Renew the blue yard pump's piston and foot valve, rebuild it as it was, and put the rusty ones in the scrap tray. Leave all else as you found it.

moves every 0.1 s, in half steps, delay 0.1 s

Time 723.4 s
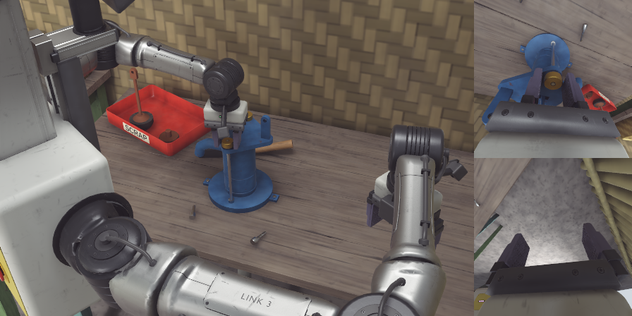C539 R558684426500600500562500421094e532650350 L483719543500600500401500511037e408665575

L500500500500384500500
L501500501500384500500
L500500500500384500500e500500500
L500500500500384500500
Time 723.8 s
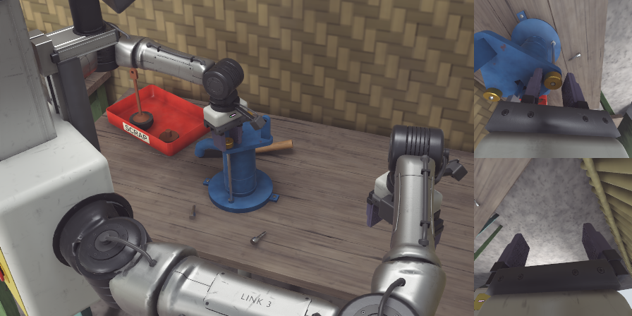C539 R558684426500600500562500421094e532650350 L483719543500600500428500430037e408667575

L500500500500384500500
L500500500500382500500
L500500500500384500500e500502500
L500500500500384500500
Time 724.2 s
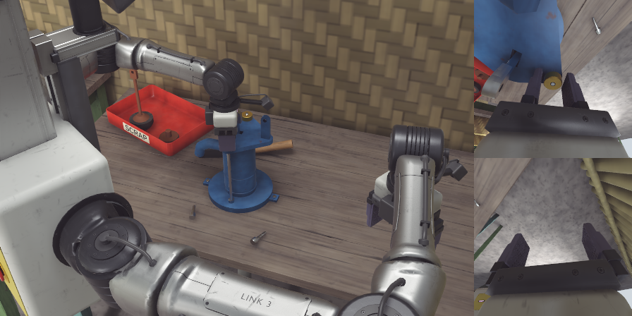C539 R558684426500600500562500421094e532650350 L483719543500600500509500400037e408668575

L500500503500384500500
L499500501500384500500
L500500500500384500500e497506500
L500500500500384500500
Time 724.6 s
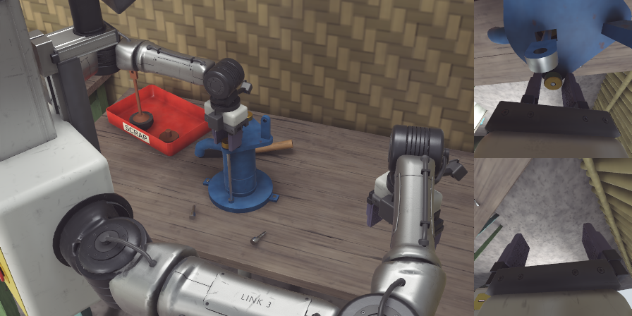C539 R558684426500600500562500421094e532650350 L483719543500600500583501444037e408669575

L500500500500384500500
L499500499500384500500e496502502
L499500499501384499500
L500500500500392500482
